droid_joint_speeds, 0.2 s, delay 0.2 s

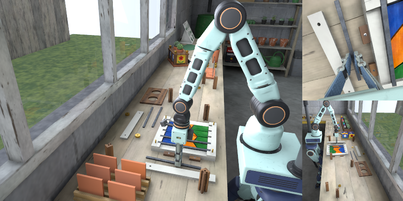R joints -9 25 -7 140 12 15 -7, 337 15 22, 0 0 -100, -3 -100 0, 12. Torso joints 385. Base. Camera 246 835 708, 23 -87 -43, -96 -26 1

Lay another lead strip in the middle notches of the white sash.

[-0.08, -0.26, -0.14, -0.05, -0.11, 0.30, 0.06, 1.00, 0.001, 0.000, 0.000, 0.00]
